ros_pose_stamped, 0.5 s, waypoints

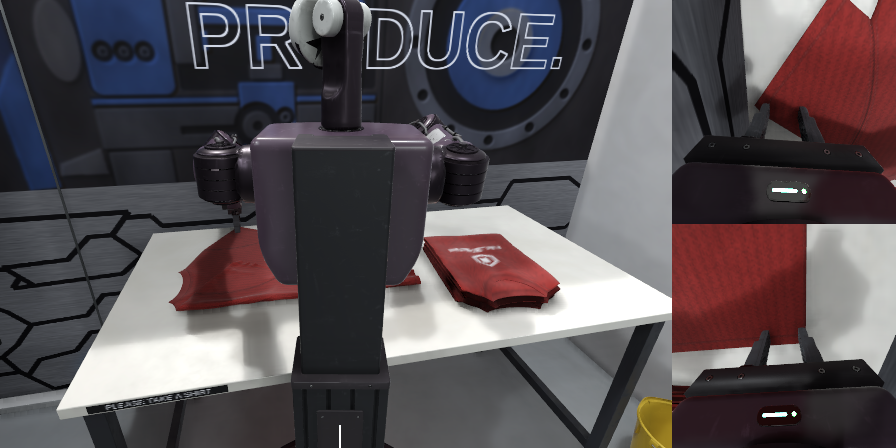R 638 -146 825, 0 0 -100, 98 21 0, 40. L 650 377 825, 0 0 -100, -98 -21 0, 41. Base. Camera -608 11 1400, 91 0 -41, 0 -100 1
right_pose: {position: {x: 0.6382, y: -0.1463, z: 0.8248}, orientation: {x: -0.629, y: -0.777, z: 0.001, w: 0.000}}
right_gripper: {position: 0.0401}
left_pose: {position: {x: 0.6497, y: 0.3767, z: 0.8250}, orientation: {x: -0.777, y: 0.629, z: -0.002, w: 0.000}}
left_gripper: {position: 0.0408}
base: {forward: 0.0000, left: 0.0000, turn_left: 0.000}

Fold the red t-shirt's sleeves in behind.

right_pose: {position: {x: 0.6408, y: -0.1468, z: 0.8156}, orientation: {x: -0.629, y: -0.777, z: 0.001, w: 0.000}}
left_pose: {position: {x: 0.6525, y: 0.3768, z: 0.8175}, orientation: {x: -0.779, y: 0.627, z: 0.000, w: 0.001}}
